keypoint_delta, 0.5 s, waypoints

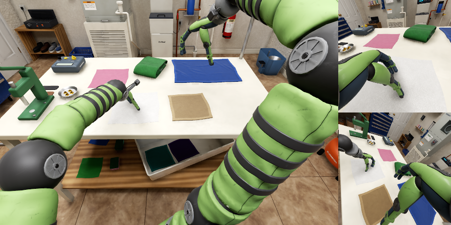R 107 302 635, 0 100 0, -71 0 70, 118, tips 15 -28 141, 23 110 144, 6 110 144. L -178 578 673, 31 92 24, 57 2 -82, 56, tips 15 -5 146, 23 -77 143, 6 -77 143. Camera 1235, 0 69 73, 100 0 0

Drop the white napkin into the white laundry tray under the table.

R500500500500500500500500500 L500504500493500509507502488t500493501i500509501m500506500
